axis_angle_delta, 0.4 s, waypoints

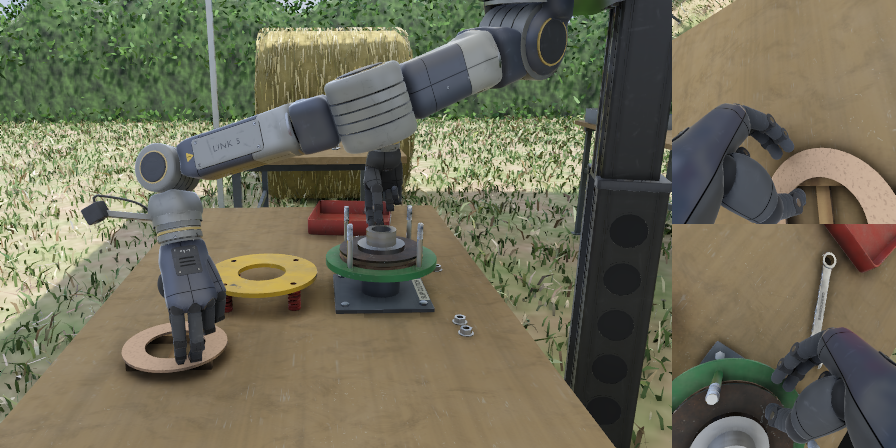R 322 69 119, -18 54 -82, 26 -78 -57, 20, tips 15 30 124, 23 64 125, 6 64 125, -10 40 66, -22 39 60. L 500 496 48, 15 -16 -98, 67 -71 22, 39, tips 15 -20 124, 24 -74 125, 6 -75 125, -10 -40 66, -22 -39 60. Base. Camera 92 1125 424, 27 -92 -28, -96 -28 -1

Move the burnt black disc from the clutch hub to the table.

right position: -0.3 0.9 -1.9; gripper: 2.0; thumb: 0.0 0.0 0.0; index: 0.0 -0.1 0.0; middle: 0.0 0.0 0.0; ring: 0.0 0.0 0.0; little: 0.0 0.0 0.0
left position: 0.0 0.0 -0.3; rotation: 0.00 0.00 1.00 27.2; gripper: 3.9; thumb: 0.0 0.0 0.0; index: 0.1 0.0 0.0; middle: 0.0 0.0 0.0; ring: 0.0 0.0 0.0; little: 0.0 0.0 0.0
base: 0.0 0.0 0.0
